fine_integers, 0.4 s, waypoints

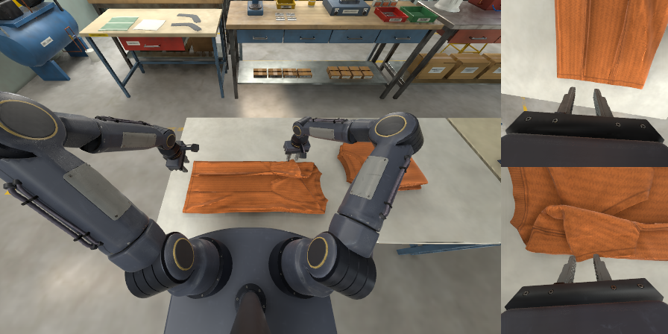R 544 -214 857, 0 0 -100, -13 99 0, 33. L 445 288 942, 14 -1 -99, -99 1 -14, 35. Base. Head 0 58. Camera 42 0 1578, 53 0 -85, 0 -100 0
54382,-21439,85674,2006,-31341,-12,3315,44546,28769,94166,-21412,21573,-1643,3461,0,0,0,11,10115

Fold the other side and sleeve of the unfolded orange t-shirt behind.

54586,-21306,82840,16,-31415,-8,3315,44554,28759,94168,-21414,21575,-1641,3461,15,-1,0,-8,10111
